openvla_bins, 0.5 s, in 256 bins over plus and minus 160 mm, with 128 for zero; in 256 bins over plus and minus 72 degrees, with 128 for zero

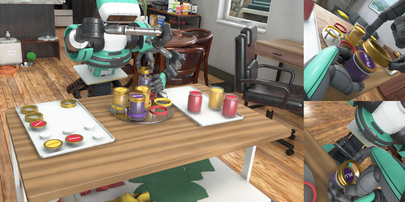R -34 -163 1584, -7 92 38, -74 -31 60, 66, tips 15 6 124, 24 87 125, 6 87 125, -10 43 56, -22 42 51. L -36 -85 1619, -92 31 -23, -33 -35 88, 58, tips 15 -11 124, 21 -84 125, 4 -85 125, -12 -85 122, -27 -80 109. Base. Camera 580, 6 -93 -37

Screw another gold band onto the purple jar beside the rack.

130 129 130 127 127 127 135 128 130 128 127 127 128 128 127 128 128 128 128 128 128 128 128 128 128 128 128 128 115 128 128 128 128 128 128 128 128 128 128 128 128 128 128 128 128 128 128
